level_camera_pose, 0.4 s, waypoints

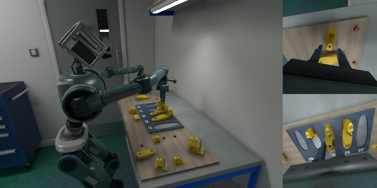R 138 440 1048, 0 100 0, 24 0 -97, 27. L -18 500 1456, 1 100 0, 99 -1 -12, 47. Base. Camera 579, -1 35 94, 100 4 0
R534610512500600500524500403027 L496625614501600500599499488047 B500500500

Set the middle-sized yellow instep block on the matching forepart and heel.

R535612512500600500524500403016 L496627614
